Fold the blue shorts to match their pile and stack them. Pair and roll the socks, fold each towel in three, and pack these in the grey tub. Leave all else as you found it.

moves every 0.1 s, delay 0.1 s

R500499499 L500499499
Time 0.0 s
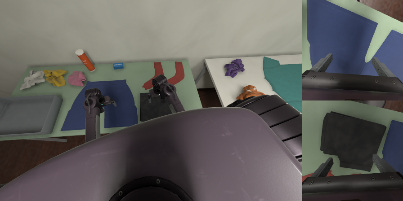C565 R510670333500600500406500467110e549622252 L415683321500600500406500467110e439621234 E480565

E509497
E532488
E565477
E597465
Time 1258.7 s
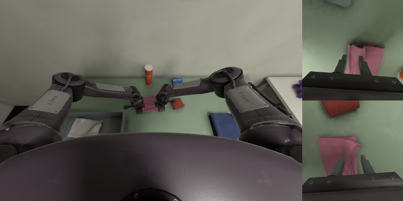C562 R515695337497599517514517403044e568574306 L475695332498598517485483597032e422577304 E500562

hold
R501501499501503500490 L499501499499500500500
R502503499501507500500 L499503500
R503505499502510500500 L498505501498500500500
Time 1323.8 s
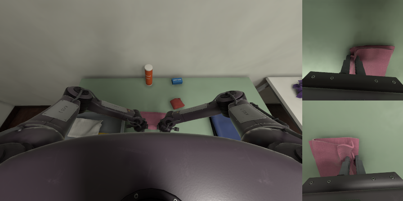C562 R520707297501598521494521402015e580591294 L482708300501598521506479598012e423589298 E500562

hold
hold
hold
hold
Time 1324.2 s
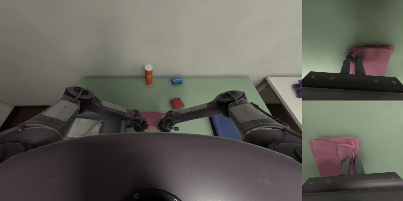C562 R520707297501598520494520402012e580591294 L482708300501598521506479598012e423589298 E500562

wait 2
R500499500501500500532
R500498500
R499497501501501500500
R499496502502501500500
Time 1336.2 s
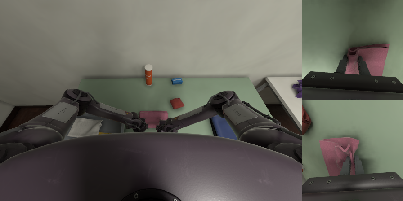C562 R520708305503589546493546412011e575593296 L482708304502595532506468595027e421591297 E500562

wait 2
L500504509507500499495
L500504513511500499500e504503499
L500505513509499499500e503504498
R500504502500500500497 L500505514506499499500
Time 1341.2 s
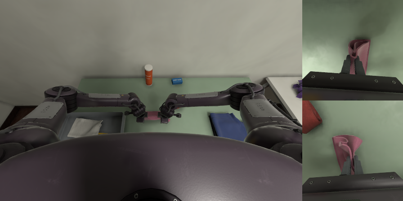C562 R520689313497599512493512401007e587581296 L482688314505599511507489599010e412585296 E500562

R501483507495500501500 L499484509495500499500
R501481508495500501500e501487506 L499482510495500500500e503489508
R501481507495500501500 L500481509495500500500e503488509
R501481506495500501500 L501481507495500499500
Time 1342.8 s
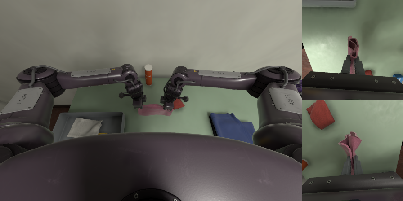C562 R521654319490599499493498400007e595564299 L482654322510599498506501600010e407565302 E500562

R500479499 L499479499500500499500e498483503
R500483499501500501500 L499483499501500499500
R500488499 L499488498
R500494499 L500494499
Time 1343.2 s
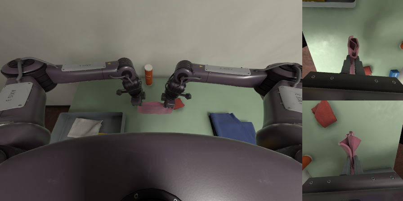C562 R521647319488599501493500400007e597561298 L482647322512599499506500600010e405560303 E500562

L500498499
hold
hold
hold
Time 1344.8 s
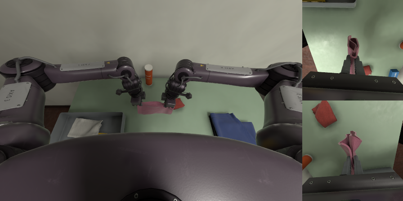C562 R521647319488599501493500400007e597560298 L482646321512599499506500600010e405560302 E500562

hold
hold
hold
hold
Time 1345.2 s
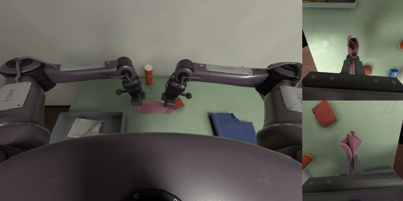C562 R521647319488599501493500400007e597560298 L482646321512599499506500600010e406560303 E500562

R499496500500499500500 L498497500
R497493502500498500500e496491504 L496494501500499500500e498492501
R495490504500498500500e494485507 L495491502500498500500e496488500
R494489505500498500500e494487506 L494489503500497500500e496488500
R494488506500497500500 L493488503500497500500e494490498
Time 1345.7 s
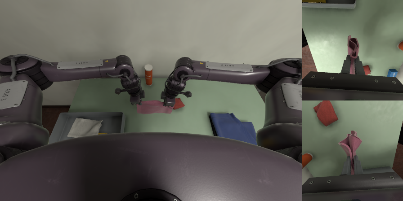C562 R519644320488599501496500400007e595556300 L481644322512599499504500600010e404556302 E500562

R495489506500497500500 L494488502500497500500e495493498
R496491505500498500500 L495491501e495494498
R497493503500498501500e496493503 L497494501500499500500
Re498491502 L498496500
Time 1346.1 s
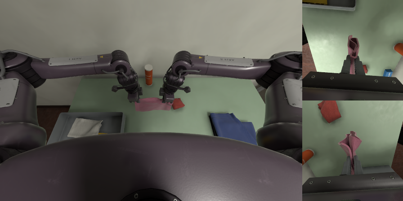C562 R517639323488599500499500400007e594553301 L478639324512599500501500600010e402553301 E500562

hold
hold
hold
hold
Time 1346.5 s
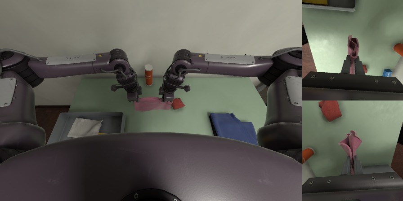C562 R517639324487599500500500400007e593552301 L478639324513599500501500600010e402553301 E500562

hold
B499502500
B497508500
B494516500
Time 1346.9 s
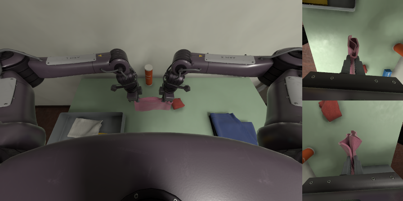C562 R517639324487599500500500400007e592552301 L478639324512599499501500600010e401553301 E500562

R497498497500500499500 B491525501
B488533501
R496498498 B485541501
B482547501
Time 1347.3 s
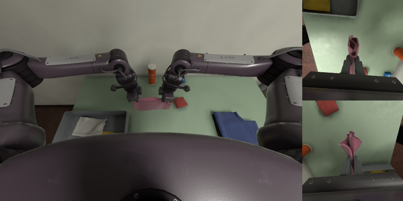C562 R516639323487599500500500400007e589552300 L477639324512599500501500600010e397553299 E500562

B480552501
B479556501
B478559501
B477560501
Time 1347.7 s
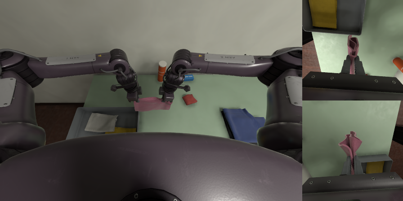C562 R517639323487599500500500400007e590552300 L478639324512599500501500600010e398553300 E500562

B477560501
B477559501
B478558501
B480554501
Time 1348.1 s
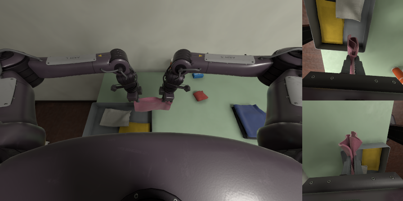C562 R517639324488599500500500400007e590552300 L478639324513599500501500600010e399553300 E500562

B482549501
L502500500 B484543501
B486536501
B489528501
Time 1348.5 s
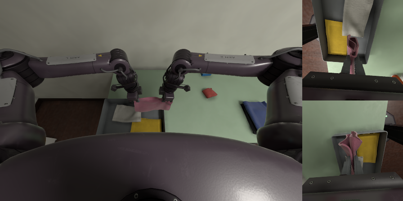C562 R518639324488599500500500400007e593552301 L479639324513599500501500600010e402553301 E500562

B492520501
B496511500
hold
hold
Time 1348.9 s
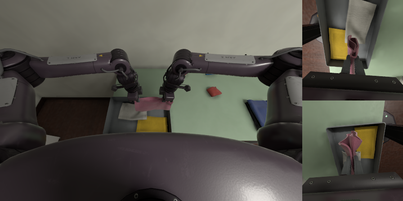C562 R518639324488599500500500400007e595552302 L479639324513599500501500600010e404553302 E500562

hold
R500499498
hold
hold
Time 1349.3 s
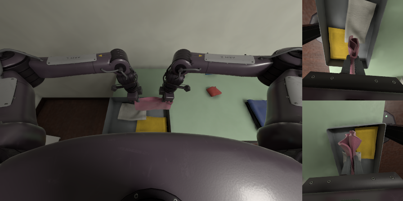C562 R517639323487599500500500400007e592552301 L478639324512599499501500600010e401553301 E500562

hold
hold
hold
hold
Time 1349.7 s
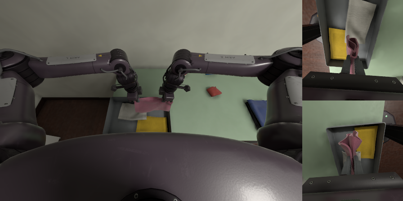C562 R517639324488599500500500400007e593552302 L478639324513599500501500600010e402553301 E500562

hold
hold
hold
hold
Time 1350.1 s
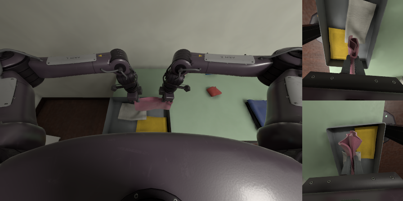C562 R517639324488599500500500400007e593552301 L478639324512599500501500600010e402553301 E500562

hold
hold
hold
hold
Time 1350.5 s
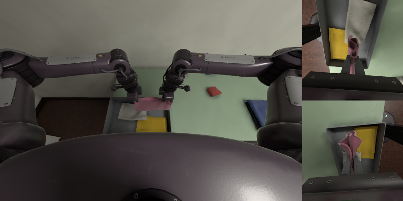C562 R517639324488599500500500400007e593552301 L478639324512599500501500600010e402553301 E500562

hold
hold
hold
hold
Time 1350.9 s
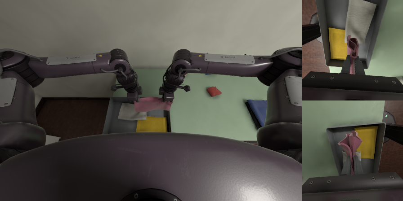C562 R517639324488599500500500400007e593552302 L478639324512599500501500600010e402553301 E500562

hold
hold
hold
hold
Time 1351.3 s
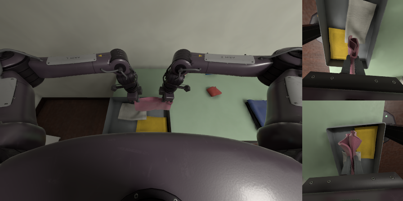C562 R517639324488599500500500400007e593552302 L478639324512599500501500600010e402553301 E500562

hold
hold
R499504501 L499503501
R499509503 L499507504
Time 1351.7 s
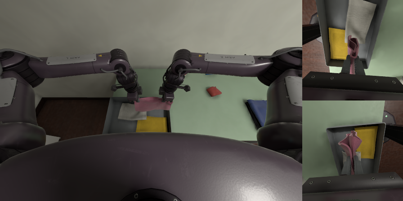C562 R517639324488599500500500400007e593552302 L478639324513599500501500600010e402553301 E500562

R499513505 L498512506
R498516506499501499500 L498515506500500501500
R498518505 L498515505
R498518504 L498515504
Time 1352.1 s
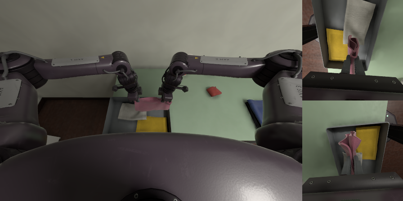C562 R516646327489599499499499400007e590555303 L477645327512599499501501600010e404556302 E500562

R498517502 L498515502500501500500
R499516501 L499515501
R499516500 L499514501
R499516500 L499514500
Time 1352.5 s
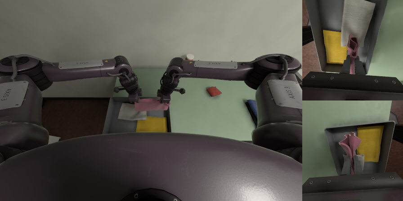C562 R516654328489599499499499400007e588559304 L477652328511599499502501600010e405559302 E500562

R499516500500500499500 L499514500501500501500
R500515500 L499514500
R500516498501500500500 L500514499
R500516497 L500514498501500500500
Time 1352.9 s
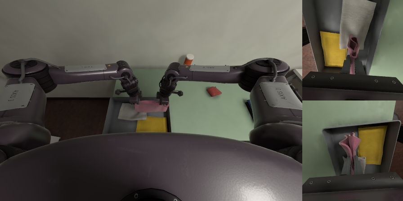C562 R515661328490599499498499400007e586563304 L476659329511599499502500600010e406562302 E500562

R500515494501500499500e495505501 L500514494502500501500
R500515491502500499500 L500514490502500501500
R500513489503500499500 L499513488502500501500
R500511487503500499500 L499511487503499501500
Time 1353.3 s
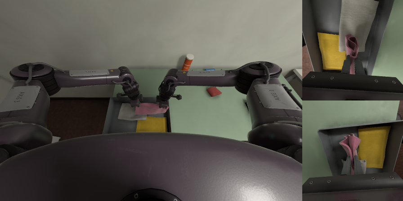C562 R515668326490600502498502400007e585566303 L476665326509600502502498600010e406566301 E500562

R501509485503500499500 L500508486503499501500e499503499
R500507484503500500500 L500507484503500500500e497502498
R500506483503500500500 L500505483503500500500
R500505482503500500500 L500505481503500500500
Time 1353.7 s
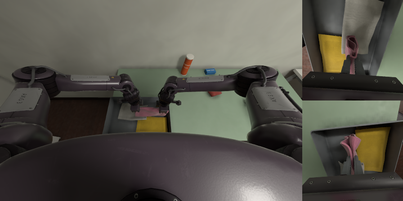C562 R515672320491599506498506400007e586569302 L476669320509599506502494600010e405567300 E500562

R500504482503499500500 L500505482503500500500
R500505482503499500500 L499505483503500500500
R500506483503500499500 L500506483503500500500
R500507484 L500508483
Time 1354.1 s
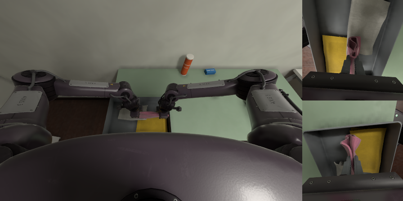C562 R515675312491599510498510401007e587572301 L476672313509599510502489599010e403570298 E500562

R500508484502500500500e497503500 L499508485502500501500
R500509484502500500500e497504500 L500509485
R500509485501500499500e496507499 L500510484501500501500
R500508485501500499500 L500509485
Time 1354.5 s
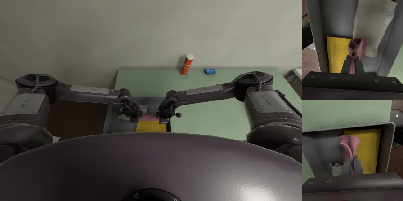C562 R515678306492599513498513401007e586574300 L476676307508599512502487599010e403573297 E500562

R500507488 L500507488501500500500
R500505491 L500505491
R500502496 L500503495501500500500
hold
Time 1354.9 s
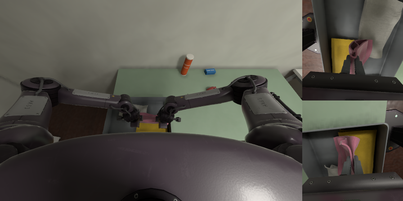C562 R515682302493599514498513401007e586576300 L476679302507599513502486599010e403575297 E500562

hold
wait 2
R501499499
R501499500 L501499500
hold
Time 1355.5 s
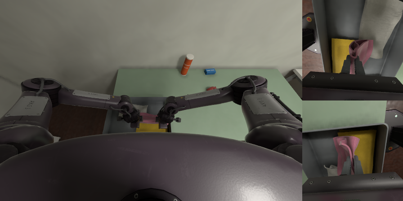C562 R515682302493599513498513401007e586576300 L476679302507599514502486599010e404575297 E500562

hold
hold
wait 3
R500502496 L500501496
R500504493 L500503493
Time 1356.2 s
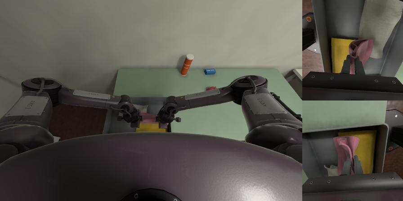C562 R515682301493599513498513401007e586576299 L476679302507599514502486599010e404575296 E500562

R500506491 L500506490500500501500
R500507489500500499500 L499508489499500501500
R500508489 L499509489e504503501
R500508489 L499509489499500500500
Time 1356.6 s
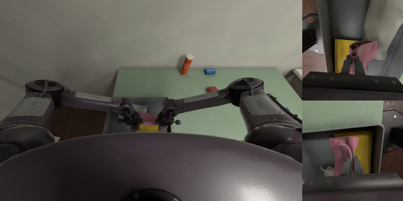C562 R515685297494599513498513401007e585579299 L476683298507599513502487599010e405577296 E500562

R500509490499499499500 L500509490499500501500
R500509491 L500510490499500501500
R500509491499500499500 L500510492499499501500
R500510491499500499500 L500510492498499501500
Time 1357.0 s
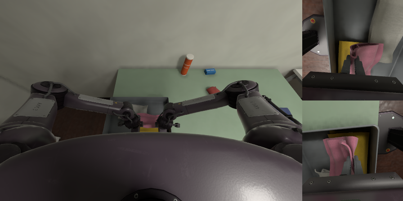C562 R515689294495599511499511401007e583582298 L476687294505599511502489599010e406580296 E500562

R500510492498500499500 L499510492498500501500
R500510493498500499500 L500511492497500500500
R500510493497500499500 L500512493497500500500
R500511494496500500500 L500512494497500501500
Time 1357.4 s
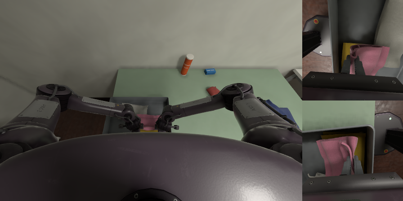C562 R514694291497600508499508400007e581585297 L476692291504600507501493600010e408583295 E500562

R500511494496500500500e494503500 L500512494496500501504
R501511494496500499500 L500512494496500500500
R500508496496500500500 L500510496496500500500
R500506497497500500500 L500507497
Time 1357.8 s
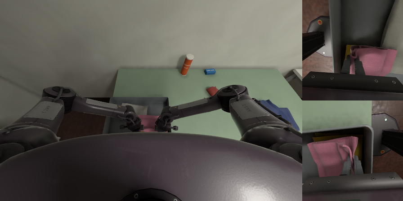C562 R514699289497600502498502400007e579587297 L476698289504600501502499600010e410586295 E500562

hold
hold
hold
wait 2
R500501499498500500500 L500501499498500501500
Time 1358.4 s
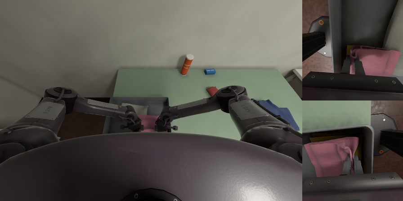C562 R514700289497600501498501400007e578587297 L476699289504600500502500600010e411586295 E500562

R500502498496500500500 L500503498496500501500
R500504498494500499500 L500505498494500501500
R500504497493500499500 L499506498493500501500
R500504497494500499500 L499504498494500501500
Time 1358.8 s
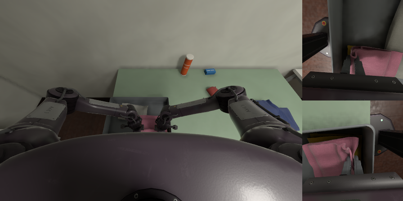C562 R514701288497600494498494400007e577588297 L476700289502600494502506600010e413587295 E500562

R500503498496500499500 L499503499497500501500
R500501498497500500500 L500502499499500501500
hold
hold
